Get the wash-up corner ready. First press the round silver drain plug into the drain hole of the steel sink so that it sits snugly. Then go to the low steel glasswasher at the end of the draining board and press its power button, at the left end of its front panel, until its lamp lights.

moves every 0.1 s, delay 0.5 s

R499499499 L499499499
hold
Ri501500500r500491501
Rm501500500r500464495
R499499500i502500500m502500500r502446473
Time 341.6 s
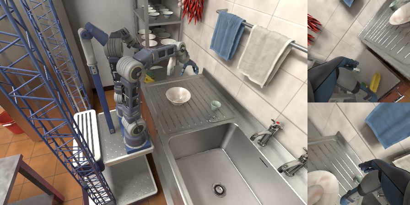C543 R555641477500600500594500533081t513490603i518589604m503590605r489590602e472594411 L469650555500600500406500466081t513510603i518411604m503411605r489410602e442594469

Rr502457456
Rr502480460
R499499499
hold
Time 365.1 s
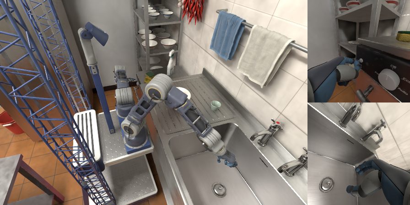C543 R590697351505600498594495466042t512512604i520567605m505567605r492534555e504604388 L440771634579561501497507400000t527435580i524411604m504466554r492469549e423687559

L507499501i502496497
Li503496497
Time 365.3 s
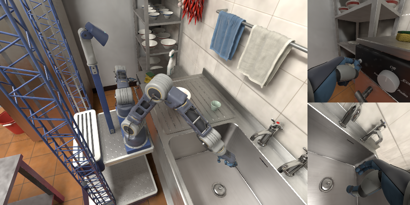C543 R590697351505600498594495466042t512512604i520567605m505567605r492534555e504604388 L441771634580561501497507400000t527435580i524411604m504466554r492469549e424687559

Li504495496
hold
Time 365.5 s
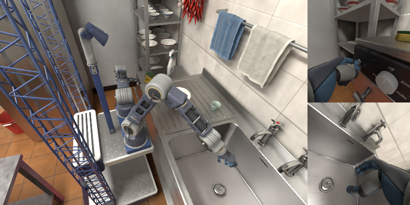C543 R590697351505600498594495466042t512512604i520567605m505567605r492534555e504604388 L442771634579561501497507400000t527435580i523411604m504466554r492469549e425687559

L505500500i504496495
L497499498i505496495
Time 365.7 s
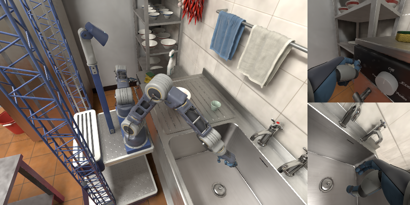C543 R590697351505600498594495466042t512512604i520567605m505567605r492534555e504604388 L442771635579561502498507400000t527435580i522411604m504466554r492469549e425686559

L486498494500503500500i505498497
L471494486500504500500i504498498
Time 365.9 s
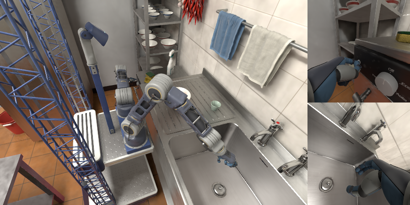C543 R590697351505600498594495466042t512512604i520567605m505567605r492534555e504604388 L443771635580561503498507400000t527435580i522412604m504466554r492469549e425686559

L464488479500505500500i499501502
L469481473500509500500i498502503
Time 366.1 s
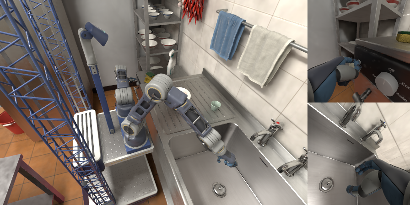C543 R590697351505600498594495466042t512512604i520567605m505567605r492534555e504604388 L442771635580561503499507400000t527435580i522409603m504466554r492469549e425686559

L478477471500513500500
L485479475500512500500i498503502
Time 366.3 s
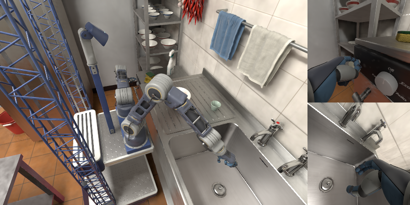C543 R590697351505600498594495466042t512512604i520567605m505567605r492534555e504604388 L442771634580560502498507400000t527435580i524408600m504466554r492469549e425686559

L489483480500509500500i499501501
L494490489500505500500
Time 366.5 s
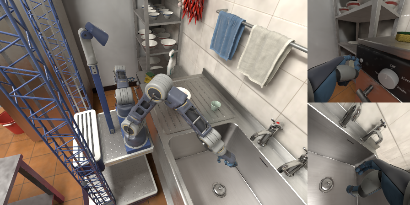C543 R590697351505600498594495466042t512512604i520567605m505567605r492534555e504604388 L437770632580561500495507400000t527435580i527406598m504466554r492469549e421686558

Li500499500
hold
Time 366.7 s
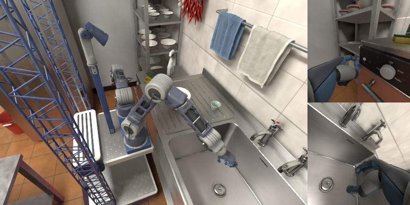C543 R590697351505600498594495466042t512512604i520567605m505567605r492534555e504604388 L430766626579561496489507401000t527435580i526407600m504466554r492469549e417683557

hold
hold
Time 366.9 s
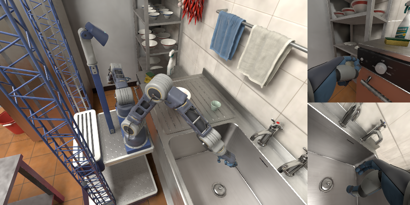C543 R590697351505600498594495466042t512512604i520567605m505567605r492534555e504604388 L426762621579561488480507402000t527435580i525408601m504466554r492469549e415679556

hold
hold
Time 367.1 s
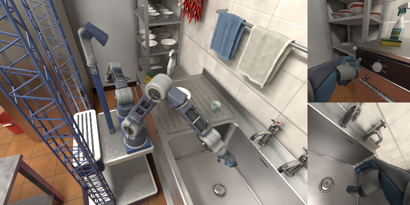C543 R590697351505600498594495466042t512512604i520567605m505567605r492534555e504604388 L424760618578561485476507403000t527435580i524409602m504466554r492469549e414677556

hold
hold
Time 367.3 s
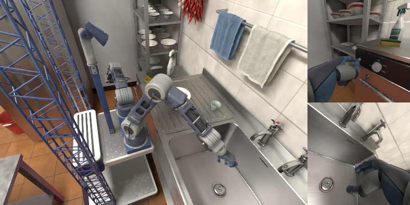C543 R590697351505600498594495466042t512512604i520567605m505567605r492534555e504604388 L424760618578561485476507403000t527435580i524408602m504466554r492469549e414677556

hold
hold
